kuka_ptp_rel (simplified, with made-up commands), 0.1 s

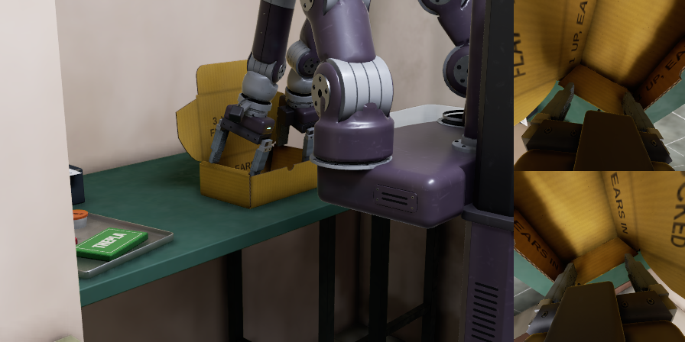R joints -21 23 20 111 -48 19 -12, 442 -99 75, 28 -16 -95, 94 -17 30, 90. L joints -23 22 23 110 -48 21 -9, 437 92 73, 28 16 -95, -93 -20 -31, 90. Torso joints 656. Base. Camera -617 1068 443, 69 -68 -26, -71 -71 -1

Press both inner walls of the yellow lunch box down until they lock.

R: PTP_REL {A1 -0.15, A2 -0.01, A3 0.49, A4 -0.29, A5 -1.34, A6 0.43, A7 0.45}
R: GRIP(89.8)
L: PTP_REL {A1 0.19, A2 0.04, A3 0.35, A4 -0.11, A5 -1.04, A6 -0.04, A7 -0.06}
L: GRIP(89.6)
